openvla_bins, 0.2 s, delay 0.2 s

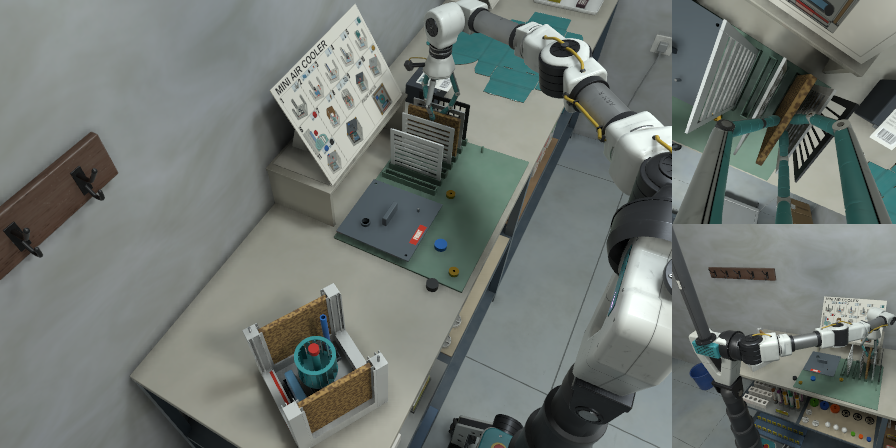R 287 -320 1596, 7 63 77, 51 -69 51, 16, tips 0 -13 200, 13 8 199, -14 8 199. Base. Camera 1217, -7 -63 -78

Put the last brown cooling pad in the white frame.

127 117 114 128 128 128 2 128 128 128 128 128 128 128 128 128 128 128 128
